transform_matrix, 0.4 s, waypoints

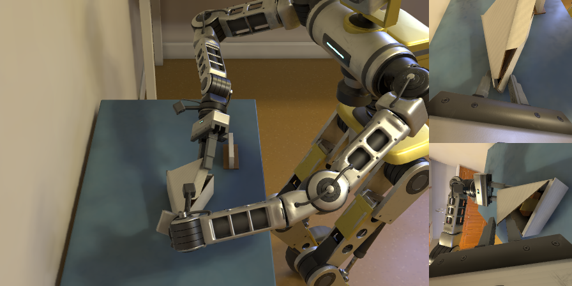R 464 41 872, 45 75 -48, 24 -62 -75, 22. L 554 122 789, -20 -72 -66, -81 50 -31, 34. Base. Camera 870 1052 1835, -30 -71 -63, -92 39 0
right matrix: 0.858 0.242 0.454 0.464 -0.223 -0.619 0.753 0.041 0.463 -0.747 -0.477 0.872; gripper: 0.022
left matrix: -0.551 -0.811 -0.196 0.554 -0.476 0.499 -0.724 0.122 0.685 -0.306 -0.661 0.789; gripper: 0.034
base: 0.000 0.000 0.000

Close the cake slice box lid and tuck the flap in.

right matrix: 0.845 0.284 0.454 0.463 -0.185 -0.641 0.745 0.039 0.502 -0.713 -0.489 0.873; gripper: 0.025
left matrix: -0.552 -0.810 -0.196 0.554 -0.475 0.499 -0.725 0.122 0.685 -0.307 -0.661 0.789; gripper: 0.033
